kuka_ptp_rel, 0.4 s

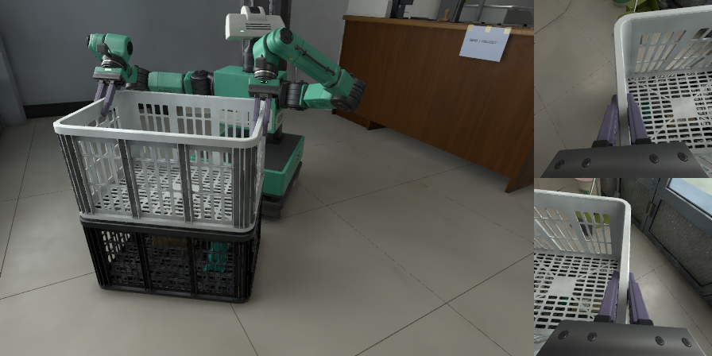R joints 77 76 -43 98 -95 78 8, 528 -292 501, 72 15 -68, 20 -98 0, 14. L joints 109 52 -71 101 -102 103 56, 484 174 497, 55 11 -83, 20 -98 0, 14. Torso joints 78. Camera 1254 403 790, -85 -22 -47, -28 96 5

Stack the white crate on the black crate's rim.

R: PTP_REL {A1 -1.51, A2 1.15, A3 -0.36, A4 1.10, A5 0.28, A6 -1.87, A7 0.25}
R: GRIP(0.0)
L: PTP_REL {A1 -1.06, A2 0.85, A3 -0.31, A4 1.33, A5 -0.45, A6 -0.95, A7 0.55}
L: GRIP(0.0)
